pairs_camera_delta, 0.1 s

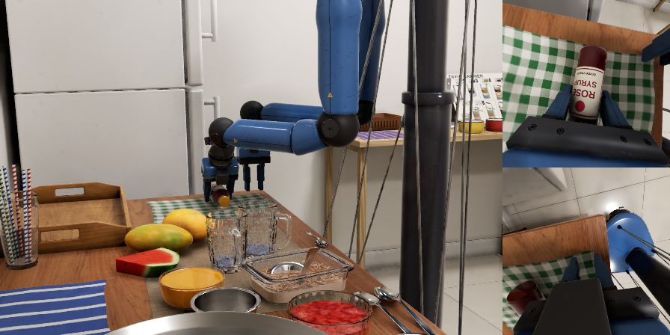R 8 57 1789, 2 98 18, 97 -6 22, 31. L -95 78 1658, -10 77 64, 97 -6 22, 53. Base. Camera 1176, -2 -98 -18

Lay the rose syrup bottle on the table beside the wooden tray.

R: position x=-1 y=+2 z=-3 | L: position x=+1 y=+5 z=-1 rotation rx=+0.5 ry=+0.0 rz=+0.0 grip=-6 | base forward=+0 left=+0 turn_left=+0.0
